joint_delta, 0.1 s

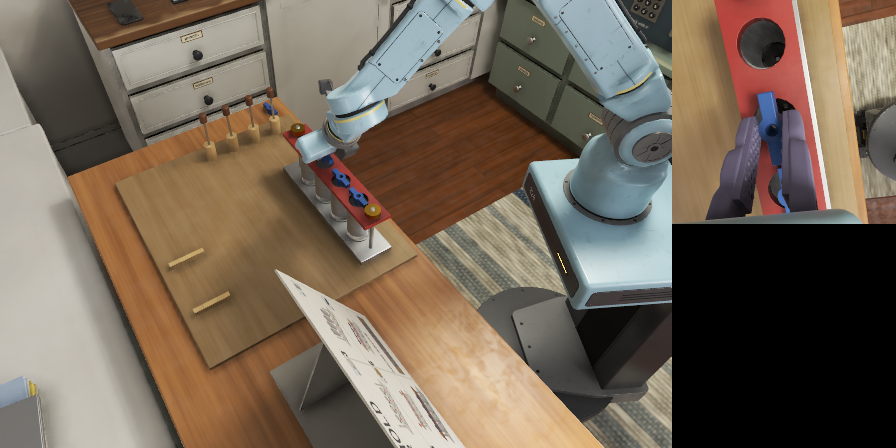R joints 8 36 12 105 -71 47 -83, 608 -81 1007, 23 -44 -87, -88 -47 1, 17. Torso joints 580. Camera 640 693 1703, -4 -64 -76, -100 7 -2

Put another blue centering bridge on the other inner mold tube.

R495503494501492494519493
